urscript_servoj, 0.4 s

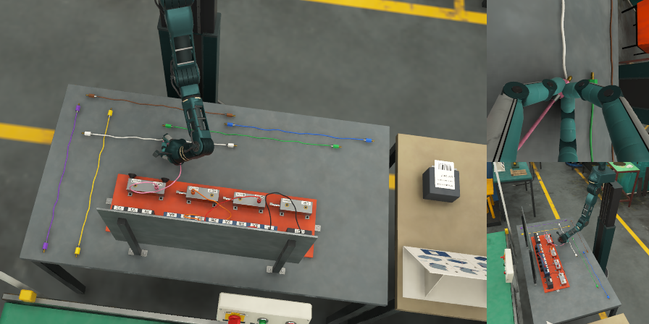R joints -22 10 68 -42 -91 -153, 323 -27 21, -58 -53 -62, -81 43 40, 1, tips 0 -13 151, 1 1 146, -11 7 151. Torso joints 825. Base. Camera 1169 254 1927, -39 1 -92, -11 99 6
servoj([-0.3764, 0.1775, 1.1862, -0.7271, -1.5939, -2.6760])
rq_move(253)
set_thumb([0.000, -0.013, 0.151])
set_index([0.001, 0.001, 0.146])
set_middle([-0.011, 0.007, 0.151])
set_torso([0.825])
set_base([0.000, 0.000, 0.0000])

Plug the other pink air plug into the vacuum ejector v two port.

servoj([-0.3680, 0.1134, 1.3548, -0.7265, -1.5907, -2.6789])
rq_move(233)
set_thumb([0.000, 0.009, 0.138])
set_index([-0.016, -0.010, 0.132])
set_middle([0.015, -0.009, 0.130])
set_base([0.000, 0.000, 0.0002])
